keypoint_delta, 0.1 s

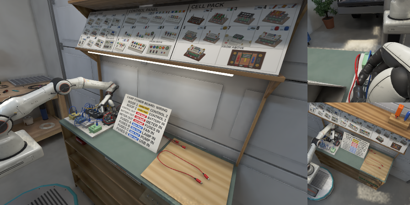R -309 582 987, 50 77 -40, -62 -1 -79, 0, tips 25 55 154, 26 76 157, 9 61 93, -14 58 83, -30 58 75. Base. Camera 662, 3 40 91, 100 -6 0

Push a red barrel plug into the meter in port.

R500504499503500504497499497t500506497i501495497m500500497r500501497l500501498 B500500500
